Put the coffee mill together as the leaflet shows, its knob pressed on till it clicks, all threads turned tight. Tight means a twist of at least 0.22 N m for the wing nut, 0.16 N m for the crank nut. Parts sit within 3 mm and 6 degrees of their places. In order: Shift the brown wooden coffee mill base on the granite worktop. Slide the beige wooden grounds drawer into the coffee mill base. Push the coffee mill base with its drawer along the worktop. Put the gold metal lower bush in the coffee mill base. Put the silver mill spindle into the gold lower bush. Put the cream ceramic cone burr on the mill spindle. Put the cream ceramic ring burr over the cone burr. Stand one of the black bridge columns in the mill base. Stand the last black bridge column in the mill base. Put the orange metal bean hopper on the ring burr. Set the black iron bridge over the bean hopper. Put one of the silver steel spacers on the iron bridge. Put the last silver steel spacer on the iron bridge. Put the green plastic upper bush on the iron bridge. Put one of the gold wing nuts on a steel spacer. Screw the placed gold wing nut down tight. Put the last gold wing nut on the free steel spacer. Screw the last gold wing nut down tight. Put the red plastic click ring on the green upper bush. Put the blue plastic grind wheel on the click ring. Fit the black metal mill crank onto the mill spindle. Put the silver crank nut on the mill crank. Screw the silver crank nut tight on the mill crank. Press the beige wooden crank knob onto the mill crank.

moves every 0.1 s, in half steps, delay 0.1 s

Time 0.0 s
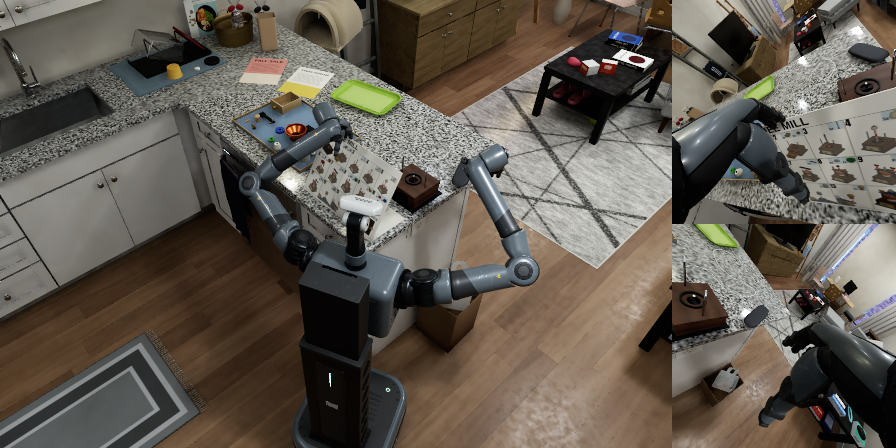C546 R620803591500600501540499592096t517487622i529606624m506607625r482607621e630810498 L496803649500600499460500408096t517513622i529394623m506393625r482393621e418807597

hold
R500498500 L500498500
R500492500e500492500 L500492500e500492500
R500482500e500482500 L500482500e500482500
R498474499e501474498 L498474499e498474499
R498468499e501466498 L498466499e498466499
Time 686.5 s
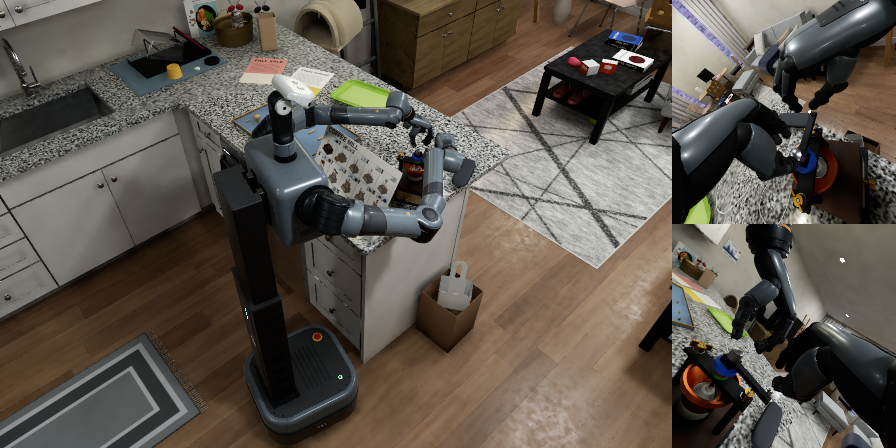C546 R589810650504582558505442582019t517528623i525561624m506566624r487541560e556780519 L572812660500600500405500469030t517476623i526430624m506430625r487460566e461782668

hold
Rr500500503
hold
Lr500500501
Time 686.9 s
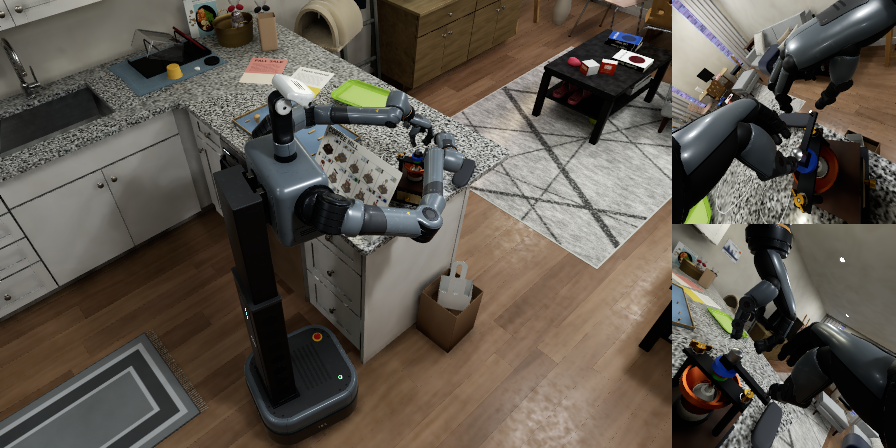C546 R589810650504582558505442581040t517519623i526575625m506575625r487540566e556780519 L572812661500600500405499469030t517476623i526430624m506430625r487460566e461782668

L498498499
hold
hold
hold
R503502500500502500500t500501500i500499500m500499500
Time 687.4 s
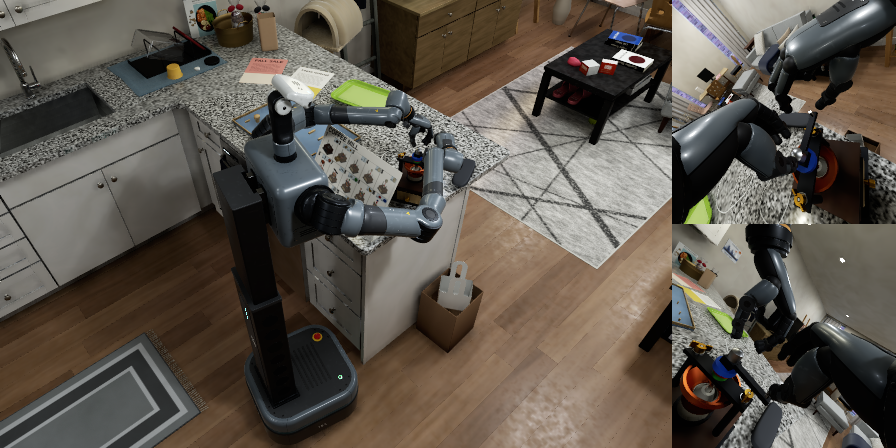C546 R589810650504582558505442581040t517519623i526575625m506575625r487540567e556780519 L572812661500600500405499469030t517476623i526430624m506430625r487460567e461782668

R506504499500504500500t500504500i500498500m500498500r500500499
R506510499t500503500
R503514500t500500501i500501500m500501500r500500499
Rt500497500m500501500r500500501
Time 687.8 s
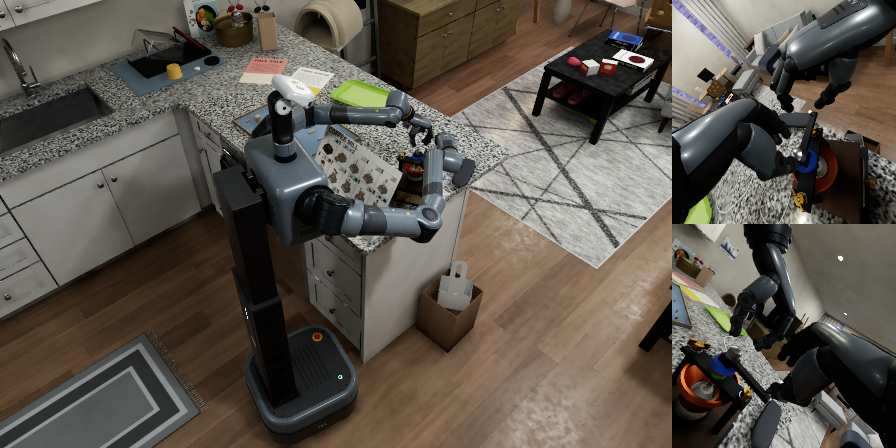C546 R590811650505582558506442581036t517521623i526573625m506574624r487540566e555780519 L572812661500600500405500469030t517476623i526430624m506430625r487460567e461782668

Rt500497500r500500501
hold
hold
R499510502
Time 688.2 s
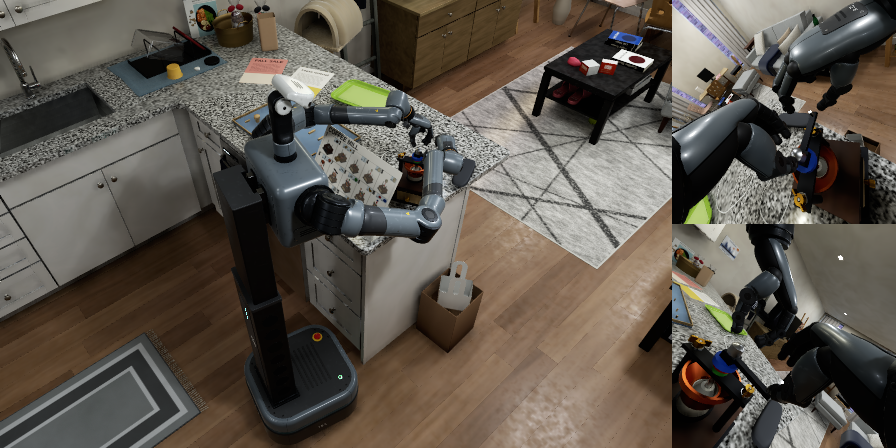C546 R590812650505582558506442581040t517518623i526575625m506575625r487540567e555781520 L572812661500600500405499469030t517476623i526430624m506430625r487460567e461782668

R499520504
R501524506
R501522506
R500520503
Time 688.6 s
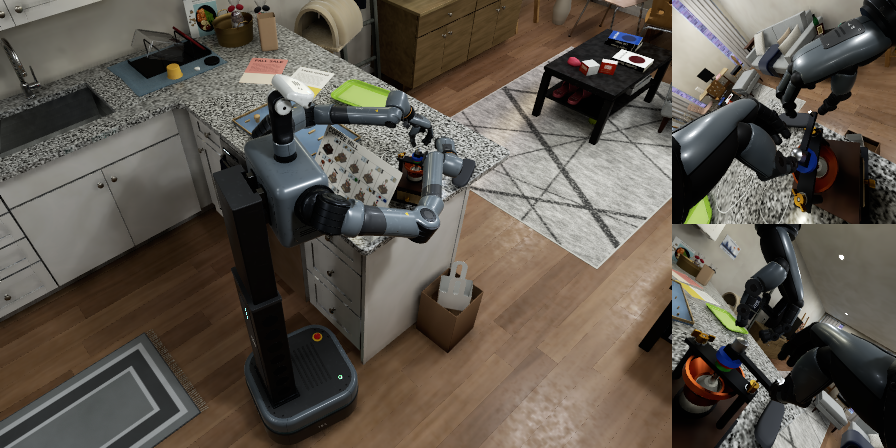C546 R590816651505582558506442581040t517518623i526575625m506575625r487540567e554782521 L572812661500600500405499469030t517476623i526430624m506430625r487460567e461782668

R499518502
R500518500
R500516500
R500512503
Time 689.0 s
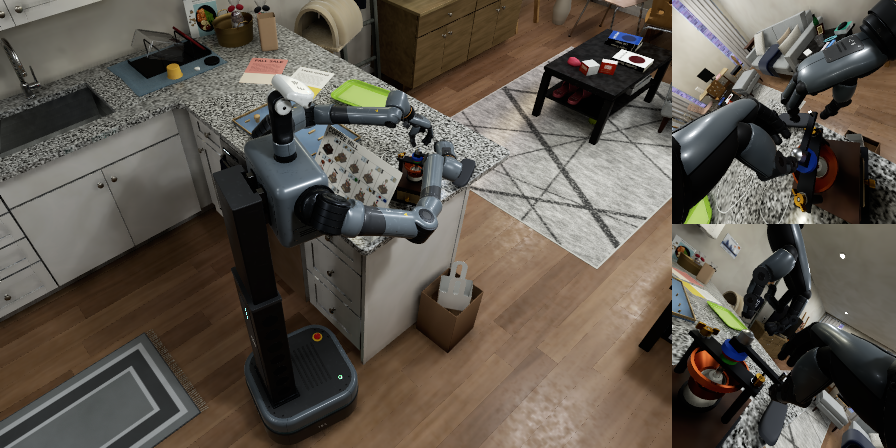C546 R590820651505582558506442581040t517518623i526575625m506575625r487540567e553784522 L572812661500600500405500469030t517476623i526430624m506430625r487460567e461782668

R500508503
R500506500
hold
hold
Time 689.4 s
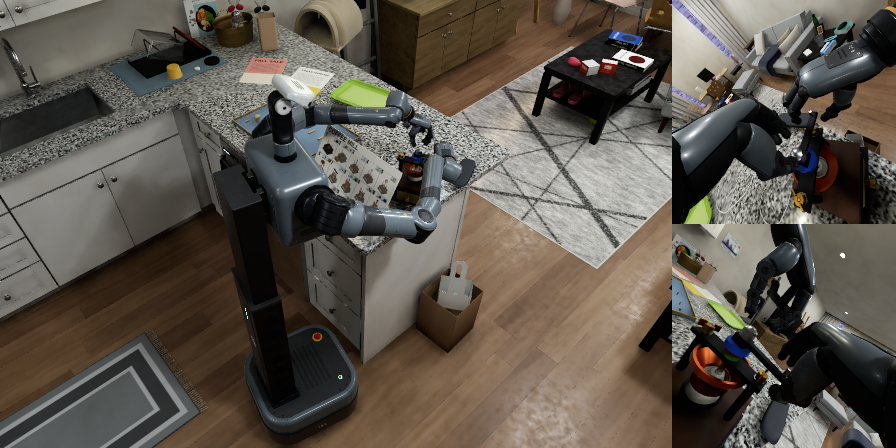C546 R590822652505582558506442581040t517518623i526575625m506575625r487540567e552785523 L572812661500600500405499469030t517476623i526430624m506430625r487460567e461782668

Rt500503500i500497500m500497500
Rt500505500i499495500m500495500
Ri499495500m500495500
Rt500504500i499495500m500495500
Rt500504500i499494500m500495500
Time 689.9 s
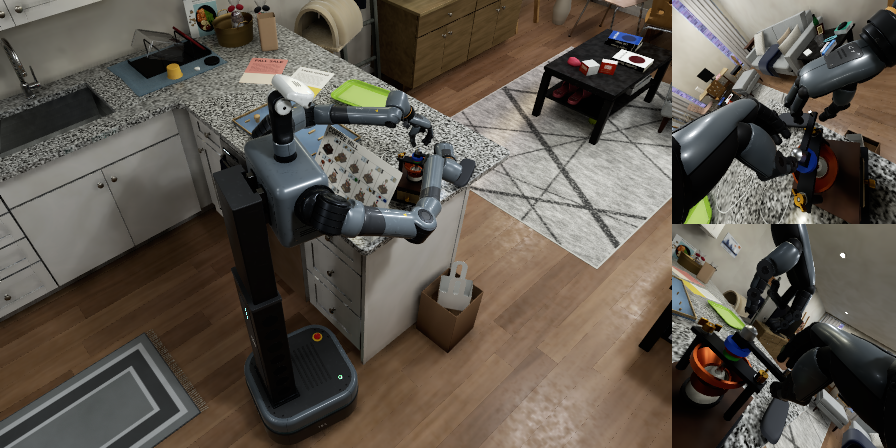C546 R590822652505582558506442581031t517523623i526570625m506570625r487540567e552785523 L572812661500600500405499469030t517476623i526430624m506430625r487460567e461782668

Ri499494500m500495500
Rt500504500i499494500m500495500
Rt500504500i499494500m500495500
Rt500504500i499494500m500495500
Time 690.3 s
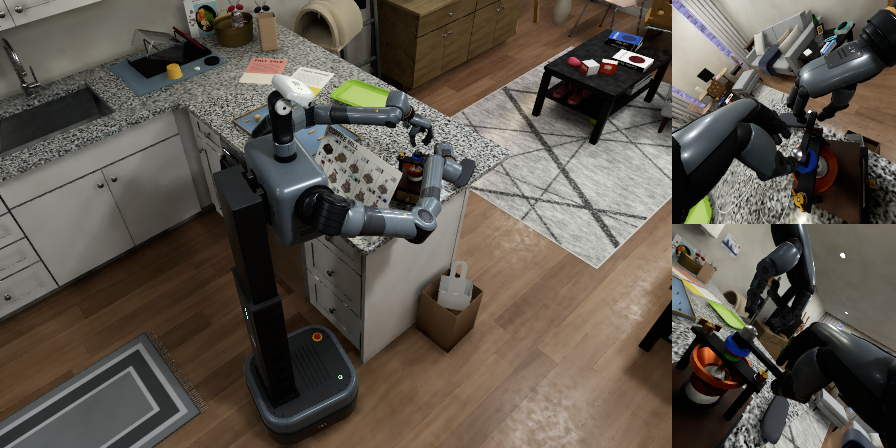C546 R590822652505582558506442581020t517527623i525563625m506564625r487540567e552785523 L572812661500600500405499469030t517476623i526430624m506430625r487460567e461782668

Rt500504500i499494500m500495500
Rt500499500i500499499m500495500
Rt500499500i500500499m500495500
Rm500495500
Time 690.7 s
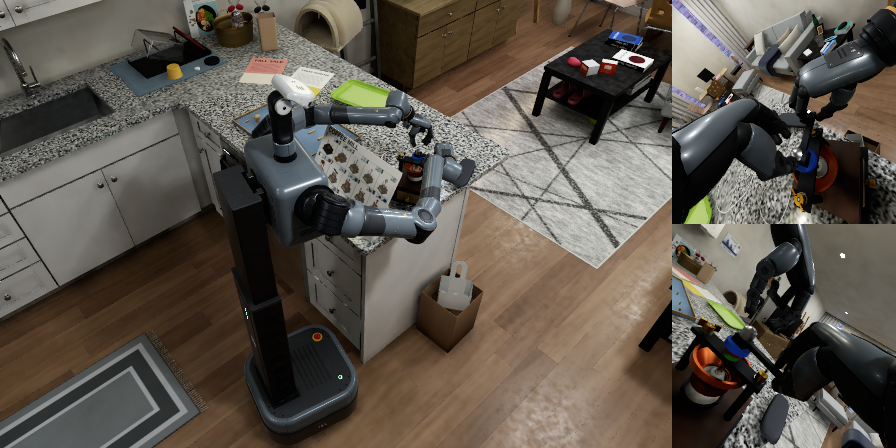C546 R590822652505582558506442581013t517529624i525559625m506557625r487540567e553785523 L572812661500600500405500469030t517476623i526430624m506430625r487460567e461782668

Rm500495500
Rt500505499i500498500m500499499
Rt501512497i500496498m500497497r500500497
Rt501517495i499493498m500494496
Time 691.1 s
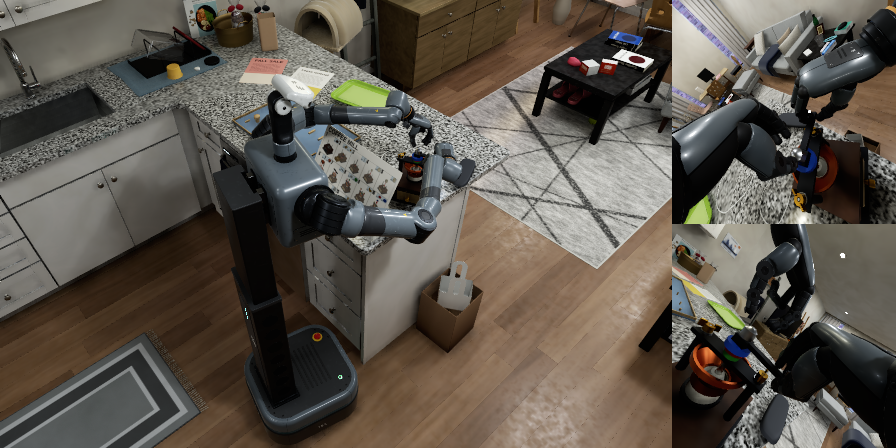C546 R590822652505582558506442581011t517529623i525558624m506555625r487540567e553785523 L572812661500600500405500469030t517476623i526430624m506430625r487460567e461782668

Rm500492496r500500497
Ri499494498m500491496r500500497
Rt500511497i499493498r500500497
Rr500500497
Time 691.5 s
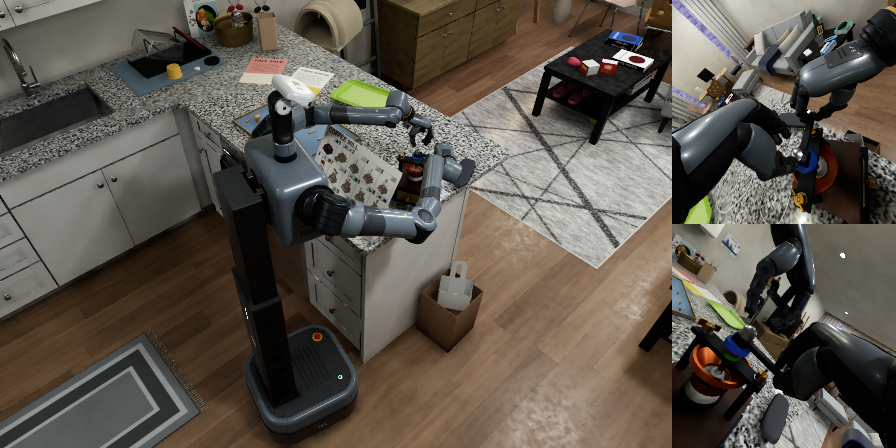C546 R590822652505582558506442581006t518533622i524557624m506556625r487540562e553785523 L572812661500600500405499469030t517476623i526430624m506430625r487460567e461782668

Rr500500497
hold
Rm500491495r500501497 L500500500500498500500
L500500500500488500500
L500500500500476500500
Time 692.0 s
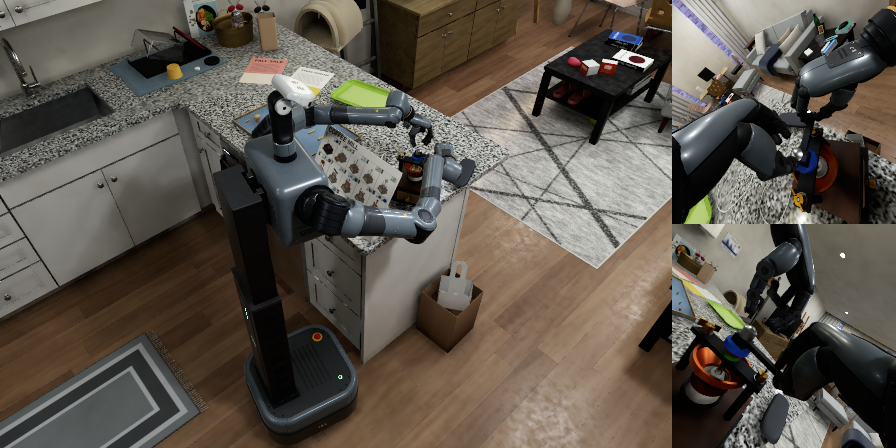C546 R590822652505582558506442581006t518533623i524557624m506555625r487541558e553785523 L572812661500600500406499467030t517476623i526430624m506430625r487460567e461782668

Rr500501499 L500500500500470500500
L500500497500470500500
L498500499500472500500
L500500500500468500500
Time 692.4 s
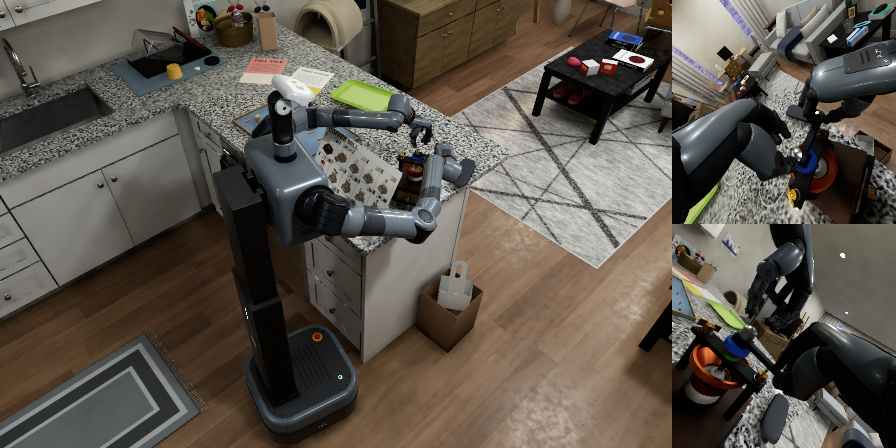C546 R590822652505582558506442581006t518533623i524557624m506555625r487542557e553785523 L572812661500600499415499447030t517476623i526430624m506430625r487460567e463783666

L500500500502446501500
L500502500502428501500
L501514498500450500500
L501526498e509506492
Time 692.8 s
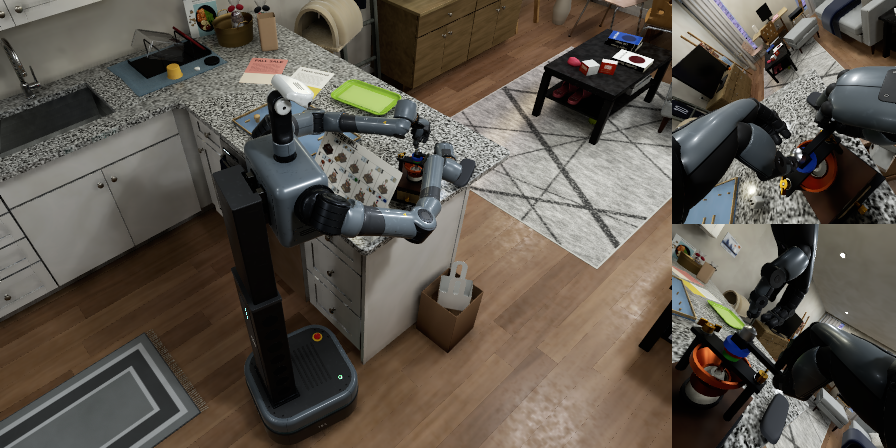C546 R590822652505582558506442581006t518533623i524556624m506555625r487542557e553785523 L572813661500600499443499418030t517476623i526430624m506430625r487460567e470785662

R499500502 L497532500e497504500
L497530500
L500522500
L501514498
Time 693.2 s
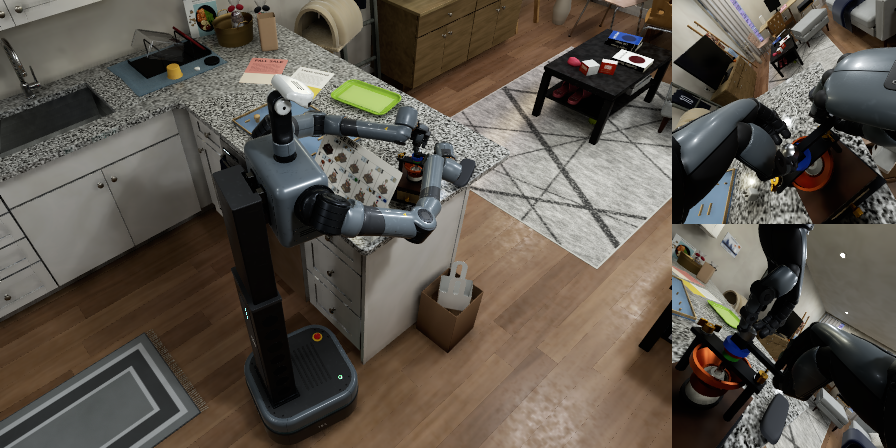C546 R590822652505582557506442581006t518533623i524556624m506555625r487542557e553785523 L572819661500600499445499416030t517476623i526430624m506430625r487460567e471787661

L501508498
hold
hold
L497500500t500498500i500502500m500502500
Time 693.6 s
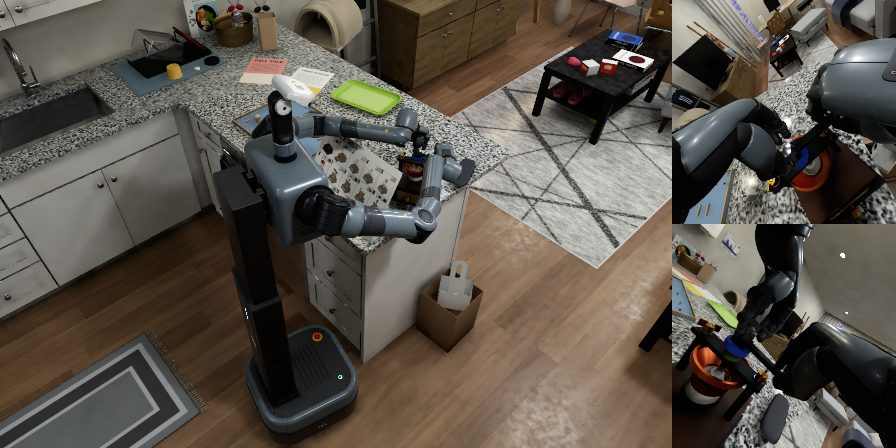C546 R590822652505582558506442581006t518533623i524556624m506555625r487542557e553785523 L572820661500600499445499416030t517476623i526430624m506430625r487460567e471788661

Rt499511497r500501500 L496502499t500496499i500501500m500503499r500500499
L497502497t500499500m500502500
Lt500497500i500504500m500505500
hold
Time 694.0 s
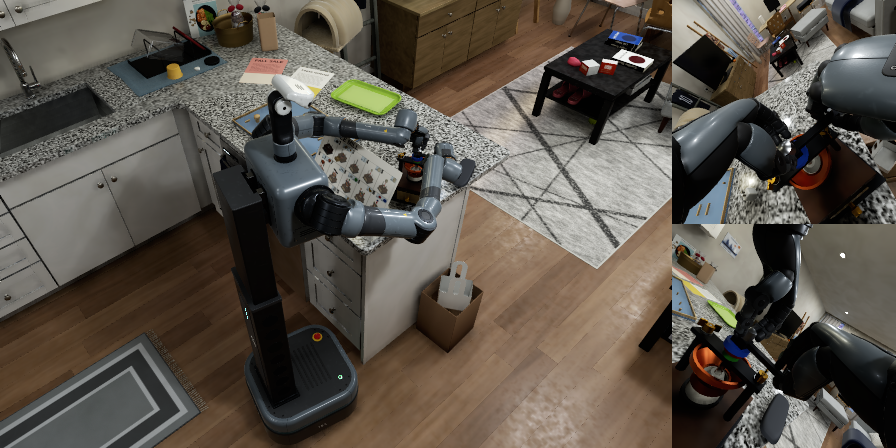C546 R590822652505582558506442581006t517533623i524556624m506555625r486543557e553785523 L571821660500600499445499416026t517474623i525431624m506432624r487460566e470788661

Lt500497500i500504500m500505500r500500501
Lt499502500i500504500m500505500
Li500504500m500501500
Li500504500
